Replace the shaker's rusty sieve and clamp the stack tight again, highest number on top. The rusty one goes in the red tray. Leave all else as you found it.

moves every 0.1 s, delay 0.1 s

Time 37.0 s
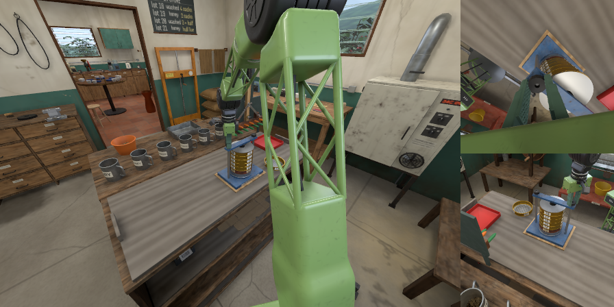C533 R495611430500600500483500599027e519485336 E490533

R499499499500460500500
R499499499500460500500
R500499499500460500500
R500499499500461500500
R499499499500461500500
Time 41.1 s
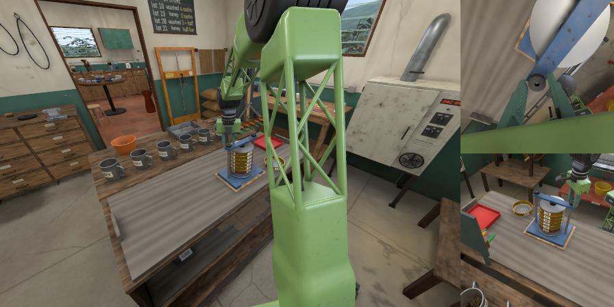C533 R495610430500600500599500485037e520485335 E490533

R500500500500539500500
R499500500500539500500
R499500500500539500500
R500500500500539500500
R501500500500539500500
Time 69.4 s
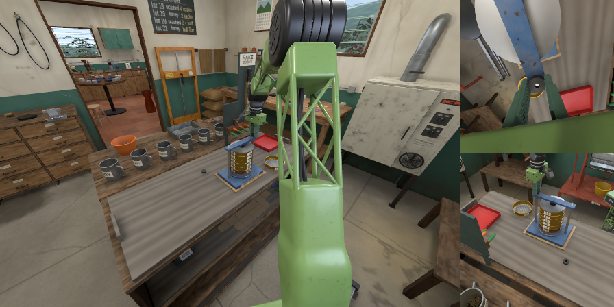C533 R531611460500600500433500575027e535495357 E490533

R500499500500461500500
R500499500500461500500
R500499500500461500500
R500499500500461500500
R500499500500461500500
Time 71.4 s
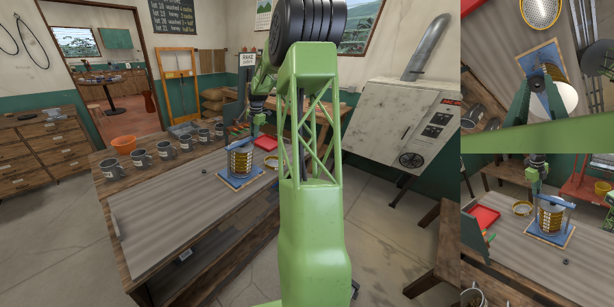C533 R531611460500600500557500418027e535495357 E490533

R500498500500461500500
R500498500500461500500
R500498500500461500500
R500498500500469500500
R500498500500484500500
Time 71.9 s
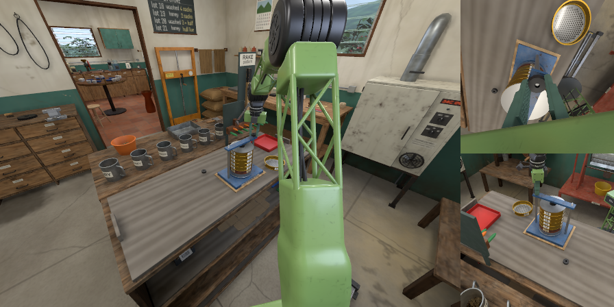C533 R531611460500600500598500482027e535495357 E490533

hold
hold
R500498500500500500510
hold
hold
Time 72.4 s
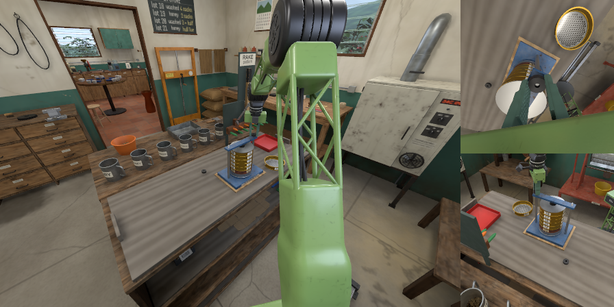C533 R531611460500600500599500486036e535495357 E490533

hold
R500501500500502500500
R500500499500516500500
R500500500500531500500
R500500500500537500500
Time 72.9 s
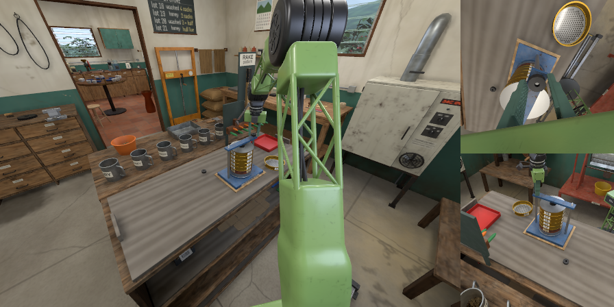C533 R531611460500600500593500462037e535495357 E490533

R500501500500539500500
R500500500500539500500
R500500500500539500500
R500500500500539500500
R500500500500539500500
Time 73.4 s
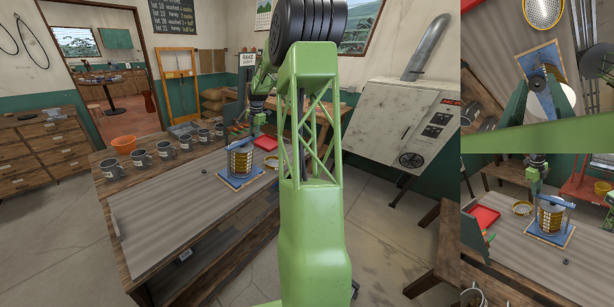C533 R531611460500600500542500409037e535495357 E490533

R500500500500539500500
R500500500500539500500
R500500500500539500500
R500500500500539500500
R500500500500539500500
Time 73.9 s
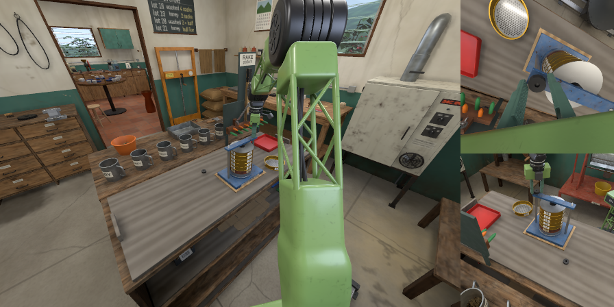C533 R531611460500600500468500405037e535495357 E490533

R500500500500539500500
R500500500500539500500
R500500500500538500500
R499500500500538500500
R499500500500539500500
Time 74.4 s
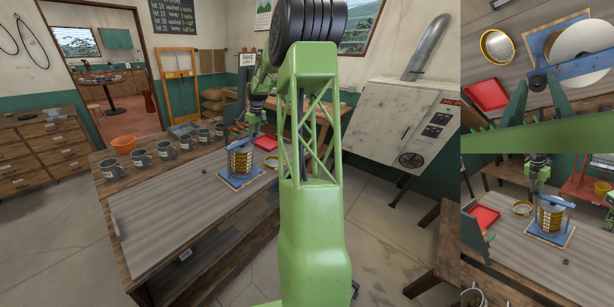C533 R531611460500600500412500452037e534495357 E490533

R500501500500539500500
R501500500500539500500
R500500500500539500500
R500500500500539500500
R500500500500539500500
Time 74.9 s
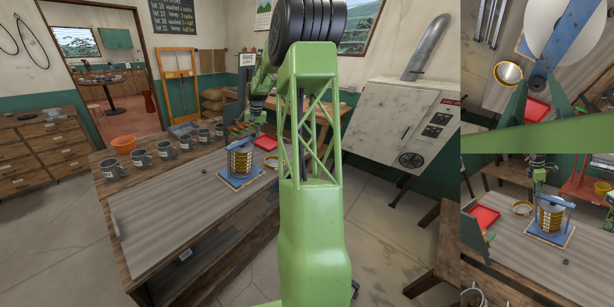C533 R531611460500600500402500519037e534495357 E490533

R500500500500539500500
R500500500500539500500
R500500500500539500500
R500500500500539500500
R500500500501539500500
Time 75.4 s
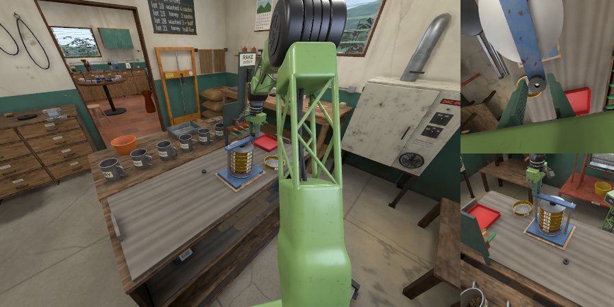C533 R531611460500600500441501581037e534496357 E490533

R500501500501539500500
R500500499500539500500
R500500500500539500500
R500500500500539500500
R500500500500538500500
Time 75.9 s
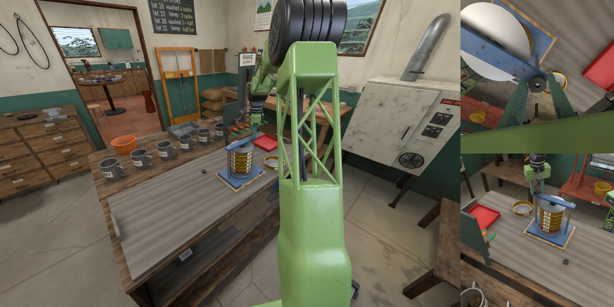C533 R531611460500600500521500598037e534495357 E490533

R500500500500538500500
R500500500500539500500
R500500500500539500500
R500500500500530500500
R500500500500514500500
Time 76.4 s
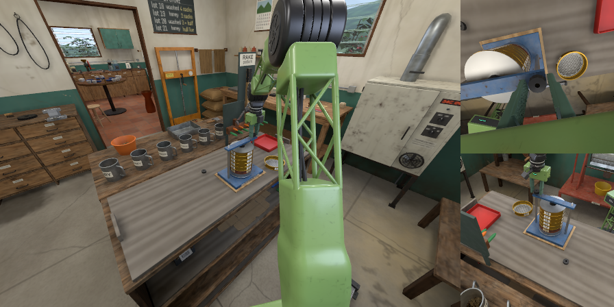C533 R531611460500600500578500562037e535495357 E490533

hold
hold
R500500500500500500463
hold
hold
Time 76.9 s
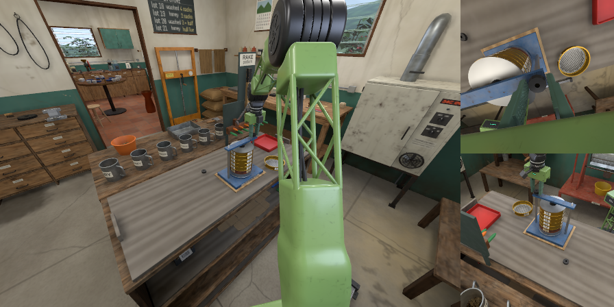C533 R531611460500600500580500559030e535495357 E490533

hold
hold
hold
R500500500500497500500
R500500500500483500500
